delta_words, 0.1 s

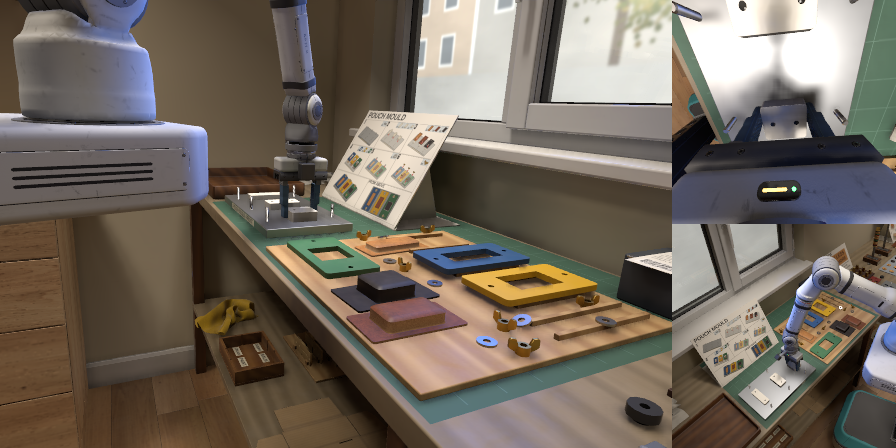R -73 233 1021, 0 100 0, 90 0 43, 59. Base. Camera 270, 1 24 97, 100 -5 0

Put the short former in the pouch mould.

R right 0 tipaway 0 open 12 B500500500
